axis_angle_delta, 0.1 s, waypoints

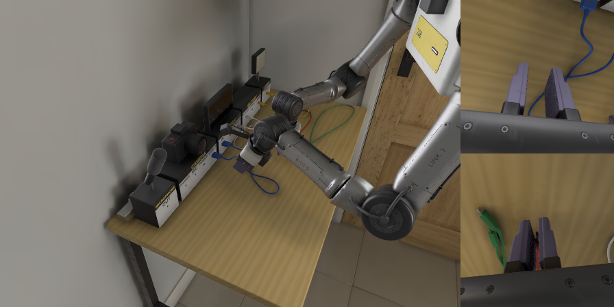R 401 -46 824, 0 2 -100, 99 -11 0, 8. L 519 112 881, 48 -17 -86, -27 -96 4, 23. Base. Camera 413 824 1493, 15 -77 -62, -98 -17 -2

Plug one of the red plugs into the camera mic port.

right position: 1.7 0.8 1.8; rotation: 0.60 0.11 -0.79 12.8; gripper: 0.0
left position: -0.8 -0.9 0.2; rotation: -0.77 0.06 0.63 4.1
base: 0.0 0.0 0.0
